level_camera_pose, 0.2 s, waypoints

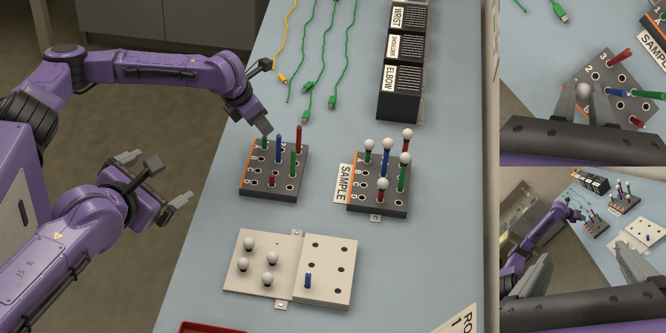R -144 852 891, 34 44 83, 78 37 -51, 94. L 26 1171 1403, 42 88 23, 47 1 -88, 23. Camera 1264, 0 68 73, 100 0 0
R464713473534544583578537449094 L507793601542588523547501412023

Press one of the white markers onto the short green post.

L507793601542588523547501412000
